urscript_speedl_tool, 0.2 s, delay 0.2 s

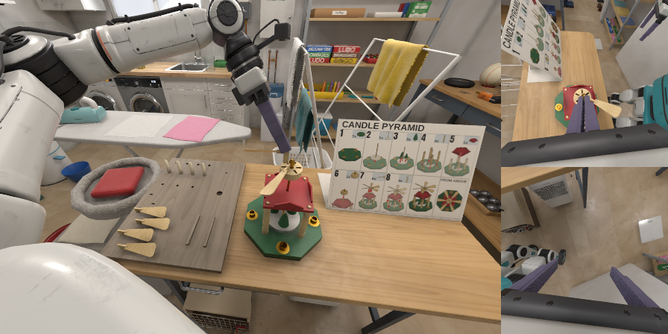R 470 379 -194, 0 100 0, 86 0 -51, 128. L 76 224 354, 47 84 -25, -12 -23 -97, 3. Base. Head 31 39. Camera 512, 0 63 78, 100 0 0

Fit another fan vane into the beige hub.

speedl(in_tool([0.000, 0.000, 0.000, 0.00, 0.00, 0.00]), a=5) # right
rq_move(0) # right
speedl(in_tool([-0.013, -0.004, 0.013, -0.06, -0.01, 0.02]), a=5) # left
rq_move(255) # left
set_base([0.000, 0.000, 0.00])
set_head([0.00, 0.00])
